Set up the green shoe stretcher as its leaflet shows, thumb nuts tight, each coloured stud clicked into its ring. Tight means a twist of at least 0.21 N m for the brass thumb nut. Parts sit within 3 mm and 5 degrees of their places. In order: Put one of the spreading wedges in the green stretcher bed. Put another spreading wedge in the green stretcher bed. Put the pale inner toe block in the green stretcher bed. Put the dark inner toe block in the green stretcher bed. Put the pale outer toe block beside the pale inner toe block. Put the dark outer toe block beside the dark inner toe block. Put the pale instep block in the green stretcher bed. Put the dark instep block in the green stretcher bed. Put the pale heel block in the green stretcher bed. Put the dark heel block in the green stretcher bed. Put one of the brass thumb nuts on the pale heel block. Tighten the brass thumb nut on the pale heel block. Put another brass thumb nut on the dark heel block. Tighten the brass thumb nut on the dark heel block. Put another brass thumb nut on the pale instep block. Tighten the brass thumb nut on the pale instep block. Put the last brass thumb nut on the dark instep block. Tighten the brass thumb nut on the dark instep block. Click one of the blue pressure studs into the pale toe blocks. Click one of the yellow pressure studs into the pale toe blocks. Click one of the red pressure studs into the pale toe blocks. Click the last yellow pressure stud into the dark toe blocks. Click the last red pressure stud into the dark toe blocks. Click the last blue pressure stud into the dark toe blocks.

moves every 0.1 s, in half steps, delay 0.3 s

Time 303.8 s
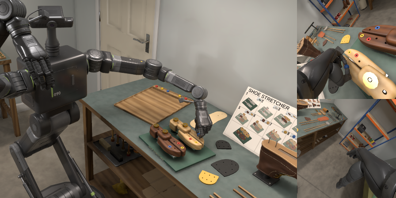C528 R417609482500600500573500432096t515488623i521606624m504606625r487607622l472604602e352622493 L575735597500600500480500598005t517468607i518440608m507456565r490458558l479459552e511675666

L497528500t501485492i503517490
L497534500t502483491i504518489m500500499
L497530503t502482491i503518490
Lt503480490i503519489
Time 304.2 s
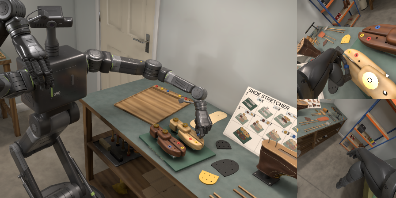C528 R417609483500600500573500432096t515488623i521606624m504606625r487607622l472604602e352622493 L575736597500600499480501598006t517468606i518440608m507455563r490457556l478458551e511675665

Lt503479489i504520489
Li504520488
hold
L499522502t503482491i504517491
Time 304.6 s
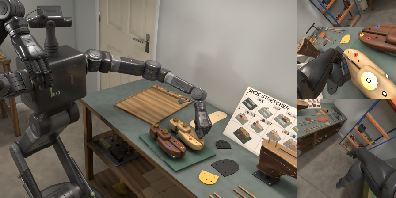C528 R416609483500600500573500432096t515488623i521606624m504606625r487607622l472604602e352622493 L575737597500600498480502598004t517467605i519442606m507455563r490457556l478458551e511676665

L499514502t502485493i502515493e501494498
L499506502t502487494i502513494
L499500502t502488495i502513494
L497496500t502492497i498509496r499500499
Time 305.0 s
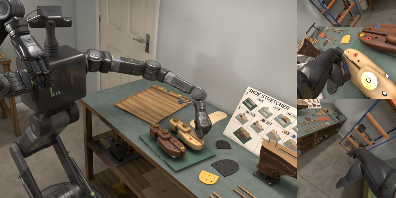C528 R416609483500600500573500432096t515488623i521606624m504606625r487607622l472604602e352622493 L575737597500600498480502598003t517467605i518442606m507455562r490457556l478458551e511676665

L497492497
L497492497t504493497
hold
Lt502495496i500507496
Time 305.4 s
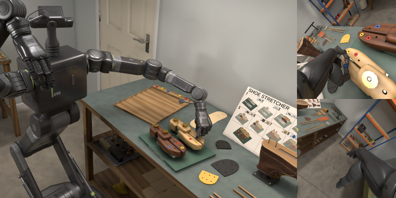C528 R417609483500600500573500432096t515488623i521606624m504606625r487607622l472604602e352622493 L575736597500600500480500598001t515466605i526444607m507455562r490457556l478458551e512674666

L500496500t501496497i500505497
Lt500497498
Lm500500501r500500501
hold
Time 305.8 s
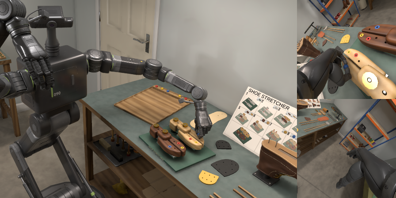C528 R417609482500600500573500432096t515488623i521606624m504606625r487607622l472604602e352622493 L575736597500600500480500598004t519467607i519441608m507455562r489457556l478458551e512674666

hold
hold
Lt499498499i500503499
Lt500500501i500501500
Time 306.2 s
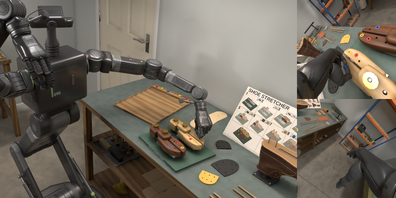C528 R417609482500600500573500432096t515488623i521606624m504606625r487607622l472604602e352622493 L575735597500600500480500598004t519467607i519441608m507455563r490457556l478458551e512674666

Lt500501500i500499500
Lt500502500i500498500
Lt500502499i500498499
Lt500503500i500497499
